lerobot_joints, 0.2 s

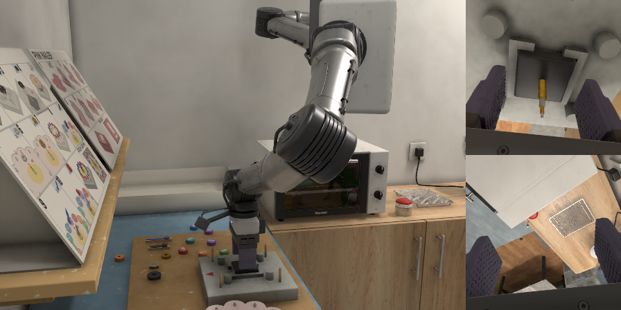R joints 108 31 72 121 72 89 26, 48 -623 488, 0 0 -100, 0 -100 0, 94. L joints -6 70 -46 128 39 -68 82, 226 346 81, 0 0 -100, 43 -90 0, 70. Torso joints 493. Base. Camera -22 1325 542, 26 -94 -21, -96 -27 -1
{"right_j1.pos": 108.2, "right_j2.pos": 31.0, "right_j3.pos": 71.8, "right_j4.pos": 120.6, "right_j5.pos": 72.3, "right_j6.pos": 89.3, "right_j7.pos": 26.0, "right_grip.pos": 100, "left_j1.pos": -5.6, "left_j2.pos": 69.8, "left_j3.pos": -45.9, "left_j4.pos": 127.7, "left_j5.pos": 38.6, "left_j6.pos": -68.0, "left_j7.pos": 81.7, "left_grip.pos": 74, "t1.pos": 492.5, "forward.pos": 0.0, "left.pos": 0.0, "turn_left.pos": 0.0}

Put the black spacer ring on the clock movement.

{"right_j1.pos": 108.2, "right_j2.pos": 31.0, "right_j3.pos": 71.7, "right_j4.pos": 120.5, "right_j5.pos": 72.3, "right_j6.pos": 89.4, "right_j7.pos": 26.1, "right_grip.pos": 100, "left_j1.pos": -4.7, "left_j2.pos": 72.6, "left_j3.pos": -44.3, "left_j4.pos": 131.5, "left_j5.pos": 41.5, "left_j6.pos": -69.8, "left_j7.pos": 82.7, "left_grip.pos": 49, "t1.pos": 492.5, "forward.pos": 0.0, "left.pos": 0.0, "turn_left.pos": 0.0}
